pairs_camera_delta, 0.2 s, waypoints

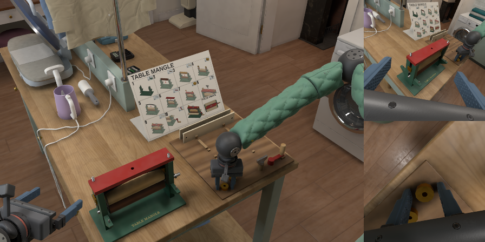R 160 242 1314, 1 78 62, -100 4 -2, 44. L -301 187 847, 31 -25 91, 94 19 -27, 110. Base. Camera 1032, -1 -79 -62

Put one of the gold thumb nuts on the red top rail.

R: position x=+0 y=+0 z=+0 grip=-40 | L: position x=+0 y=+0 z=+0 rotation rx=+0.2 ry=-0.1 rz=+0.0 | base forward=+0 left=+1 turn_left=+0.0
